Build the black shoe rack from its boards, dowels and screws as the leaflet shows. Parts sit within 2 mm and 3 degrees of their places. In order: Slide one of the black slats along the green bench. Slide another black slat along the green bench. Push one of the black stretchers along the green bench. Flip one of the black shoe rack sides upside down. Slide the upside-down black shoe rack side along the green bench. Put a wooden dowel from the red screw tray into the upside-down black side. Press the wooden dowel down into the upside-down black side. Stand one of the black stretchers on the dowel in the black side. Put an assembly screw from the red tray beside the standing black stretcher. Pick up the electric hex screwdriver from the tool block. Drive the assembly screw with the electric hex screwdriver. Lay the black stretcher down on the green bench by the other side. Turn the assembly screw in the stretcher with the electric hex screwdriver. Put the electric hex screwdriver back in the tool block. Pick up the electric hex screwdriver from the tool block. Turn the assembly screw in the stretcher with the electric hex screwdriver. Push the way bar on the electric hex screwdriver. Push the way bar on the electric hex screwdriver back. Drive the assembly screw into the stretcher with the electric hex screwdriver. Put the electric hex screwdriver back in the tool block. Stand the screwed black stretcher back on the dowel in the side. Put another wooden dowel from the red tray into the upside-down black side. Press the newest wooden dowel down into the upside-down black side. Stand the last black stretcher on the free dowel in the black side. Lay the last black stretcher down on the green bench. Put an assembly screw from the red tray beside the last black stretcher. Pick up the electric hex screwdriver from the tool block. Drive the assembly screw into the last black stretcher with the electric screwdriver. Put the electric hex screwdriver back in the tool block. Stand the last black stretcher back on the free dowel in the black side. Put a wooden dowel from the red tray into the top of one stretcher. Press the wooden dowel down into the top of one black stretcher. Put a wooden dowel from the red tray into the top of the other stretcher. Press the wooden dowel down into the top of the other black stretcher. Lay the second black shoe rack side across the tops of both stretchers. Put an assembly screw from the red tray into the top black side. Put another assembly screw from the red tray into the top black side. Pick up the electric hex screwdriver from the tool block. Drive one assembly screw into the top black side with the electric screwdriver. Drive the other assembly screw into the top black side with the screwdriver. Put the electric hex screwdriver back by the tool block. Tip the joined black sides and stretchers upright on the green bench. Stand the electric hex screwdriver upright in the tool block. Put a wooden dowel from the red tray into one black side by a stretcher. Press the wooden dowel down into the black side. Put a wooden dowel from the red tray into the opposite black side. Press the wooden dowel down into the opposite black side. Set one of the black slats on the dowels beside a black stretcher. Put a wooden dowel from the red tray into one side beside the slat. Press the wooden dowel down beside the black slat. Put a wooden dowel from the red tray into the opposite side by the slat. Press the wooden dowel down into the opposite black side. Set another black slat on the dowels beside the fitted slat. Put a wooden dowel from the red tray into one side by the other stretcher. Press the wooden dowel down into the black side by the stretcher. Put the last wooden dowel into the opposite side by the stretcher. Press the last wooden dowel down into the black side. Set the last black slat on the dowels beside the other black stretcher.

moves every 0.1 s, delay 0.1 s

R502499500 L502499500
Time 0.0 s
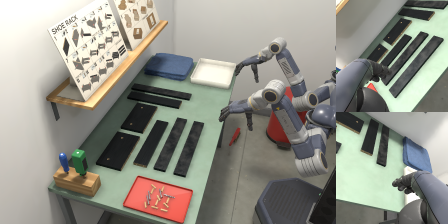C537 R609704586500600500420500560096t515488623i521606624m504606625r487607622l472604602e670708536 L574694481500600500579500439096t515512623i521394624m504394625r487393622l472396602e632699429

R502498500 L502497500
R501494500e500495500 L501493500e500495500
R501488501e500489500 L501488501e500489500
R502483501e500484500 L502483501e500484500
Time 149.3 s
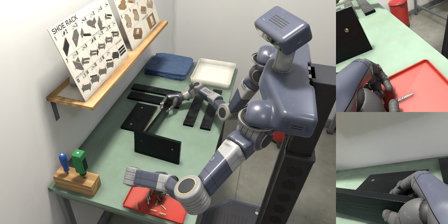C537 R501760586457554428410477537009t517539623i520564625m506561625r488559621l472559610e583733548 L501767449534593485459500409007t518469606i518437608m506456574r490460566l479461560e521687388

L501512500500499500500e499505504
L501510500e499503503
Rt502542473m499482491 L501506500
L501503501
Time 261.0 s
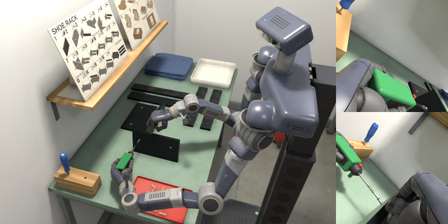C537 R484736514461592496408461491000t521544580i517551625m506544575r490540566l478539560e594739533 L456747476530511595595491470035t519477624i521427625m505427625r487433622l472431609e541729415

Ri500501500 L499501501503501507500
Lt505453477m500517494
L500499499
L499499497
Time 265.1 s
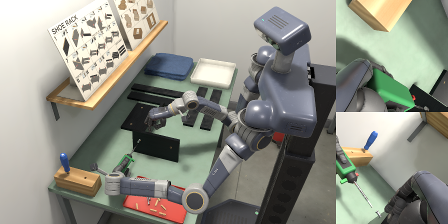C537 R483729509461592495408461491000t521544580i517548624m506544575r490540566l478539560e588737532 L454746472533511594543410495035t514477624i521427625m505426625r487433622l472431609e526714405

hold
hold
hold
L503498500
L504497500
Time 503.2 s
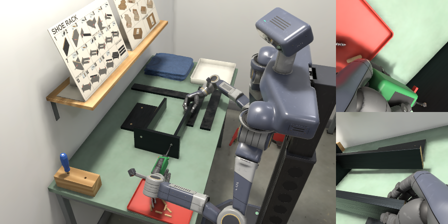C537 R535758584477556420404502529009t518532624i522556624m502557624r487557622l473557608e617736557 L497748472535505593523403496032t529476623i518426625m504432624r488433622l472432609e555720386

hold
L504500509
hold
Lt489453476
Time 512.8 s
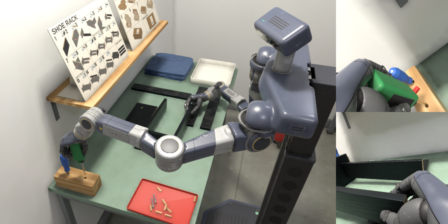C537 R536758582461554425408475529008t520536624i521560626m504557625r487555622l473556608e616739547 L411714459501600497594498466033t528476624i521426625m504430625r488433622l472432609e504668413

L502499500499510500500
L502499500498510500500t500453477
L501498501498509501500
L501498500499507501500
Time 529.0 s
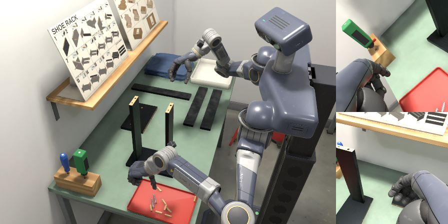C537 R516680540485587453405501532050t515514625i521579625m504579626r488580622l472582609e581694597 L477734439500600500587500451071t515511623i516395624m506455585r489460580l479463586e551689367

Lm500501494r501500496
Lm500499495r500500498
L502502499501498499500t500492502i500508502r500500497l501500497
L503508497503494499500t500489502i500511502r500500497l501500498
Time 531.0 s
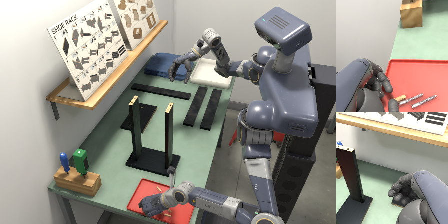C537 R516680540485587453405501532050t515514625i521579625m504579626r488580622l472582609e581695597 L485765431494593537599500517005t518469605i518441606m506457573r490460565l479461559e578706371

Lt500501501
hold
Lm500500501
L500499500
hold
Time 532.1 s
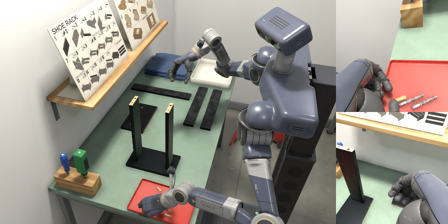C537 R516680540484587453405501532050t515514625i521579625m504579626r488580622l472582609e581694597 L485765431494593537599500517007t518469606i518438608m506457574r490460566l479461560e578707371

L501509499e496498498
L501512499e496499499
L501511500e496500500
L501509500e496499500
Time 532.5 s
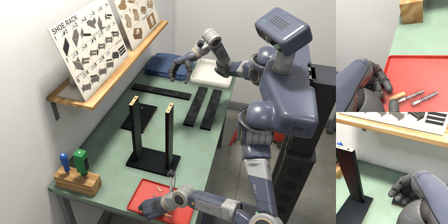C537 R516679540485587453405501532050t515514625i521579625m504579626r488580622l472582609e581695597 L485770430494593537599500517007t518469606i518438608m506457574r490460566l479461560e577706370

L501506500e496498499
L501503500e496497498
L501501500e497498499
L501501500500499500500e498500500
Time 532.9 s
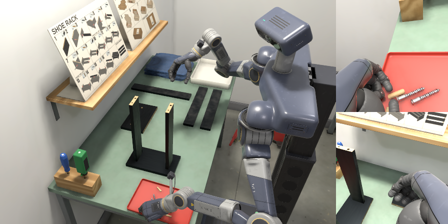C537 R516680540484587453405501532050t515514625i521579625m504579626r488580622l472582609e581694597 L485772430494593537599500517007t518469606i518438608m506457574r490460566l479461560e575705370

Le499501500
hold
hold
hold
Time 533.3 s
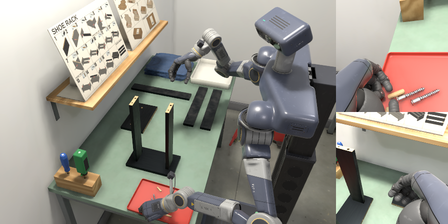C537 R516680540484587453405501532050t515514625i521579625m504579626r488580622l472582609e581695597 L485772430493593537598500518007t518469606i518438608m506457574r490460566l479461560e575705370

Lt500495500i501505500
hold
L501500500i501505500
Li500505500
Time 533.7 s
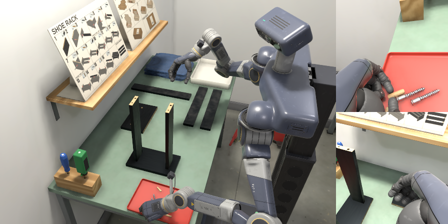C537 R516680540484587453405501532050t515514625i521579625m504579626r488580622l472582609e581694597 L485772431493593537598500518000t518465606i519442608m506457574r490460566l479461560e575705370

Lt500499500i500505500
Lt500499500i500505500
Lt500502499i500501499
Lt501499498i501502498m500500499r500500499l500500499
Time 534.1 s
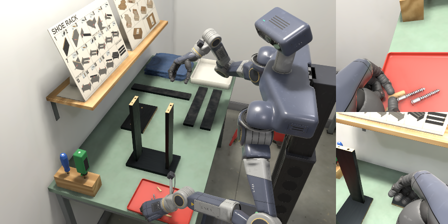C537 R516680540485587453405501532050t515514625i521579625m504579626r488580622l472582609e581694597 L485772431493593537598500518000t517464607i519446609m506457574r490460566l479461560e575705370

L501500500t501498498i501503498m500500497r500500497l501500497
Lt500496499
Lt500496499i500504499m500500497r500500497
Lt500495498i500504498m500500497r500500497l500500497
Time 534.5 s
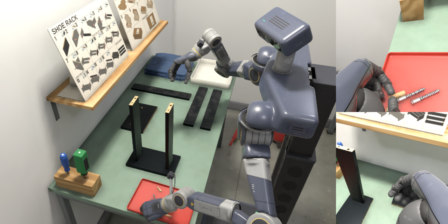C537 R516680540484587453405501532050t515514625i521579625m504579626r488580622l472582609e581694597 L485772430493593537598500518000t518464606i519446608m506456572r490460564l479461557e575705370

Li500505498m500500497r500500497
Li501505497m500500497r500500497
Lm500500497r500500497l501499498
L500500500m500500497l501499498
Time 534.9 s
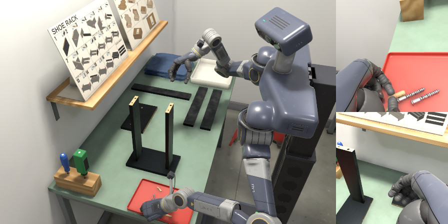C537 R516680540485587453405501532050t515514625i521579625m504579626r488580622l472582609e581694597 L485772430494593537598500518000t518464606i519446608m506456568r490460560l479461554e575705370

L498500499
L496500499m500500497r500499498l500499499
L494499499
L493499499
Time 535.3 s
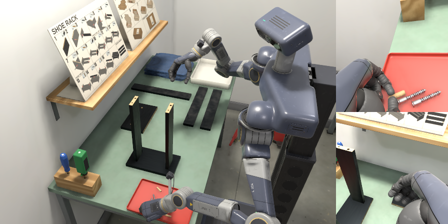C537 R516679540484587453405501532050t515514625i521579625m504579626r488580622l472582609e581694597 L483772430494593537598500518000t518464606i519446608m506456565r491460558l479460552e574704370

L495500499t500496498i501504497m500499498r499499499l500499499
L497500499t500498499i501502498m500499500r499498500
Lm500500502l500500501
Li500502499r500499502
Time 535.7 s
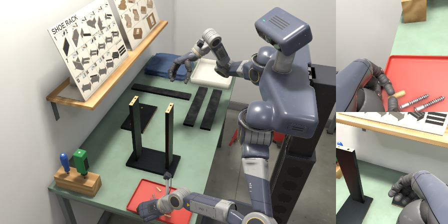C537 R516680540485587453405501532050t515514625i521579625m504579626r488580622l472582609e581694597 L481772430494593537598500518000t518464606i519446608m506455563r490458557l479458551e571704369

Lm500500503r500500502l500501502
Lm500500502
Lr500501501l500501501
Lt500499500i500501500
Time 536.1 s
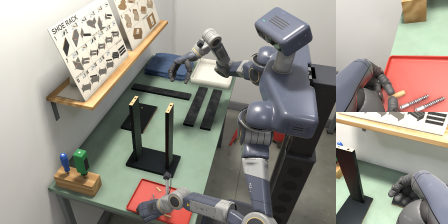C537 R516680540484587453405501532050t515514625i521579625m504579626r488580622l472582609e581694597 L481772430494593537598500518000t518464606i519446608m506456567r490458559l478459553e571704369

Lt500499500m500500499r500500499l500500499
Lt500501500i500499500r500499499l500499499
Lt500503500i500497500
Lt500505502i499496500
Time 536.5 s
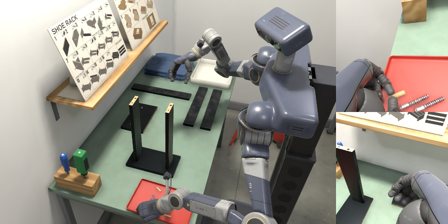C537 R516679540484587453405501532050t515514625i521579625m504579626r488580622l472582609e581694597 L481772430494593537598500518000t518464606i519446608m506456566r490458558l478459553e571704369

Lt500505500i499496500
L501499500t500501500i499496500
Lt500499499
hold
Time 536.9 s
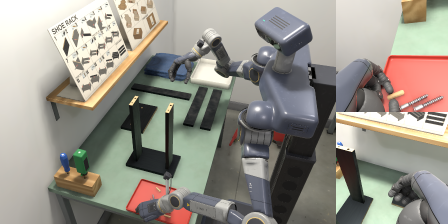C537 R516680540485587453405501532050t515514625i521579625m504579626r488580622l472582609e581694597 L481772430494593537598500518005t518468606i518441608m506456566r490458558l478459553e571704369

hold
Li500499500
Lt500496501i501504501m500500509r500502508l501502507
hold
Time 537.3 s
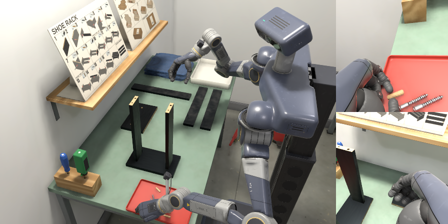C537 R516680540485587453405501532050t515514625i521579625m504579626r488580622l472582609e581694597 L481772430494593537598500518004t518467606i518440608m506456566r490458559l478459553e571704369

Li501505500m500500507
Lt499498500i500506499
Lt500502499i500503499
L501500501t500500498i500502498m500500499r500500499l500500499
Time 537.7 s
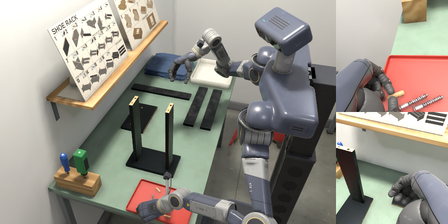C537 R516680540485587453405501532050t515514625i521579625m504579626r488580622l472582609e581694597 L481772430494593537598500518000t517464607i519446608m506456574r490460566l479461560e571704369

L501501500t501497498i501502498m500500497r500500497l500500497
L501501500l501500497
L501502500t500496499i500503499m500500497r500500497
Lt500495498i500504498m500500497r500500497l501499497
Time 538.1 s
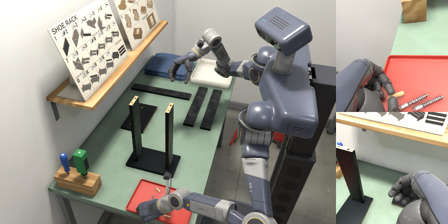C537 R516679540484587453405501532050t515514625i521579625m504579626r488580622l472582609e581694597 L481772430493593537598500518000t518464606i519446607m506456572r490460564l479461557e571704369

Li500505498m500500497
Li501505498m500500497r500500497
Lm500500497r500500497l500500498
Lm500500497l500500498
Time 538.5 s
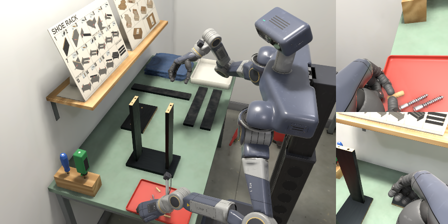C537 R516680540484587453405501532050t515514625i521579625m504579626r488580622l472582609e581695597 L481772430493593537598500518000t518464606i519446608m506456569r490460560l479460554e571704370

Lm500500497r500499497l500500498
hold
Lm500500497l500499499
hold
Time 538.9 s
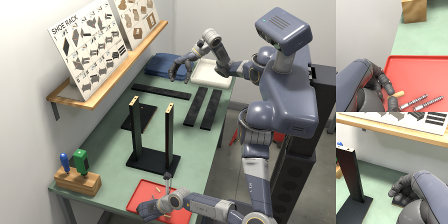C537 R516680540484587453405501532050t515514625i521579625m504579626r488580622l472582609e581695597 L481772430493593537598500518000t518464606i519446608m507455566r490459557l479460552e571704370

Lm500500497r499499499l500499499
hold
L501501501500502500500
L499501502500505500500r500498499l500499500
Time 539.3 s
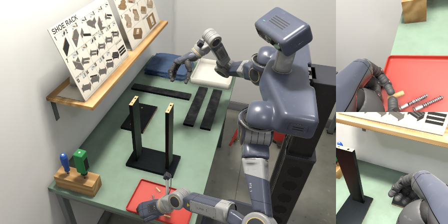C537 R516680540484587453405501532050t515514625i521579625m504579626r488580622l472582609e581695597 L481772430493593537598500518000t518464606i519446608m507455563r490458556l478459551e571704370

L497501503501508500500
L496502504501511500500
L496502505500512500500
L495501505500512500500
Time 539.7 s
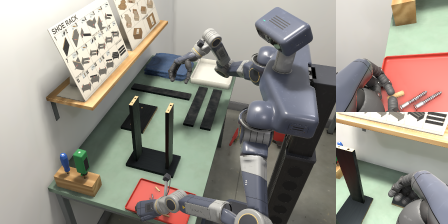C537 R516679540484587453405501532050t515514625i521579625m504579626r488580622l472582609e581694597 L480772431498593538600500504000t518464606i519447608m507455562r490457556l478458551e564697367

L495502505500513500500
L495502505500512500500
L496502504500510499500
L496501503500508499500
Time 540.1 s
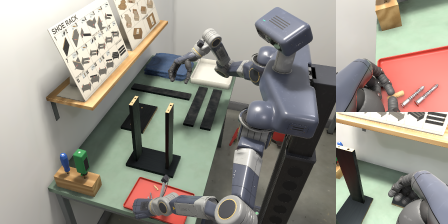C537 R516679540484587453405501532050t515514625i521579625m504579626r488580622l472582609e581695597 L477772433505593538599500487000t518464606i519447608m507456562r490457556l478458551e549682366

hold
hold
hold
hold
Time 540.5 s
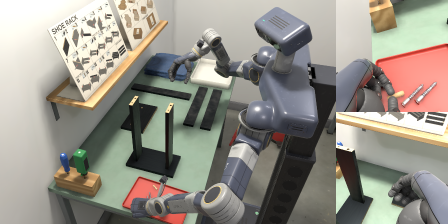C537 R516680540485587453405501532050t515514625i521579625m504579626r488580622l472582609e581695597 L476772434507593537598500482000t518464606i519447608m507455562r490457556l478458551e539673369

hold
Lt500497499i500502499
Lt501500500i500501500
Lt500502500i500498500
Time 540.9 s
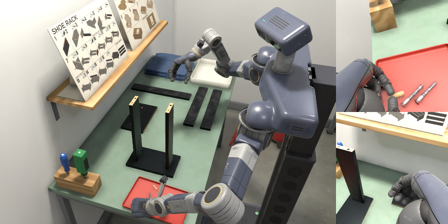C537 R516679540484587453405501532050t515514625i521579625m504579626r488580622l472582609e581694597 L476772434507593537598500482000t518464606i519447608m507455562r490457556l478458551e539673369

L501500500t500503500i500497500
Lt500505501i500495500
L501500501t500504500
Lt500502500i500496500
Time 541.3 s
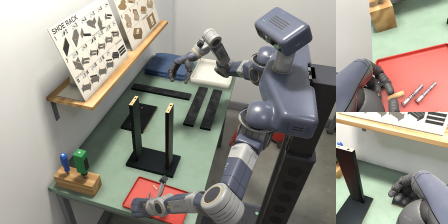C537 R516680540485587453405501532050t515514625i521579625m504579626r488580622l472582609e581694597 L476772433507593537598500482004t518468606i519443607m506455562r490457556l478458551e539673369

Li500498500
Li499499500
hold
hold
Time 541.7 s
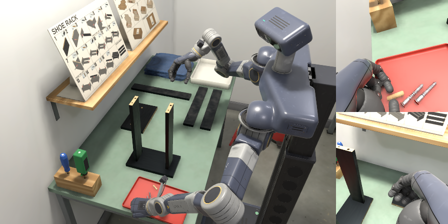C537 R516679540484587453405501532050t515514625i521579625m504579626r488580622l472582609e581694597 L477772434507593537598500482006t518469606i519441607m506455562r490457556l478458551e539673369

hold
Lt499496501i500504501m500501512r500503510l501503509
hold
Lt499496500i500504500
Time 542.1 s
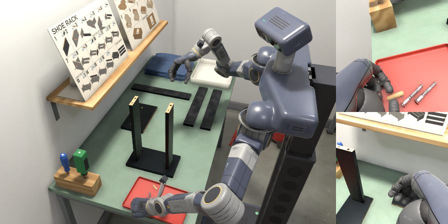C537 R516679540484587453405501532050t515514625i521579625m504579626r488580622l472582609e581694597 L477772434507593537598500481002t518467606i518442608m507457568r490459561l479460555e539673369

Lt500497500i501505500
Lt500497500i501505500r500500501
L501501500500500500500t500501500i500501500
Lt500500499i500501498l500500499
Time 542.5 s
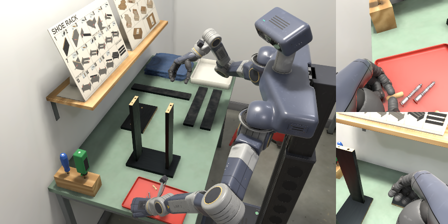C537 R516679540484587453405501532050t515514625i521579625m504579626r488580622l472582609e581694597 L476772434507593537598500482000t517464607i519446609m507457574r490460566l479461560e539673369

L501501500t500498498i500503497m500500497r500500497l500500497
Ll501500497
Lt501496498i501504498m500500497r500500497
Lt501495498i501505498m500500497r500500497l501499497
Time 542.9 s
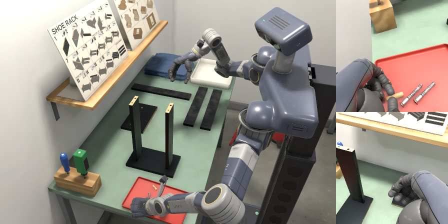C537 R516680540485587453405501532050t515514625i521579625m504579626r488580622l472582609e581695597 L476772434507593537598500481000t517465606i519447607m507457571r490460563l479461557e539673369

Lm500500497
Lm500500497r500500497
Lt500495498m500500497r500500497l500500498
Lm500500497l500500498
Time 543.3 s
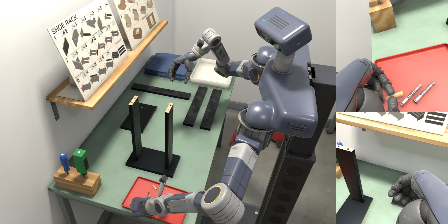C537 R516679540484587453405501532050t515514625i521579625m504579626r488580622l472582609e581694597 L476772434507593537598500481000t518464606i519447608m507456568r490460560l479460555e539673369

Lm500500497r500499497l500500498
hold
Li501505497m500499498l500499499
hold
